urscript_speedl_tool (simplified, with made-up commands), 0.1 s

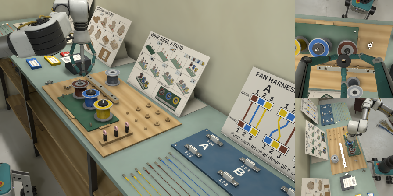R -265 599 1246, 0 100 0, -19 0 98, 35, tips 0 -24 199, 20 12 200, -21 12 199. Base. Camera 747, 2 50 86, 100 -5 0

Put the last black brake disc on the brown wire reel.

speedl(in_tool([0.000, 0.000, 0.000, 0.00, 0.00, 0.00]), a=5)
rq_move(225)
set_thumb([0.000, 0.000, 0.000])
set_index([0.000, 0.000, 0.000])
set_middle([0.000, 0.000, 0.000])
set_base([0.000, 0.000, 0.00])
